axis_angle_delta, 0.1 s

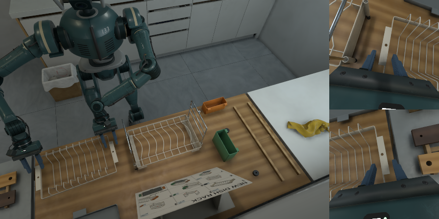R 556 -409 62, 62 3 -79, 5 -100 0, 44. L 540 -56 61, 61 3 -79, 5 -100 0, 44. Base. Camera 1034 35 1000, -53 21 -82, 32 95 3

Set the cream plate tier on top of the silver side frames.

right position: 1.0 0.1 -1.3
left position: 0.9 0.1 -1.2; rotation: -0.10 -0.40 -0.91 0.1
base: 0.0 0.0 0.0
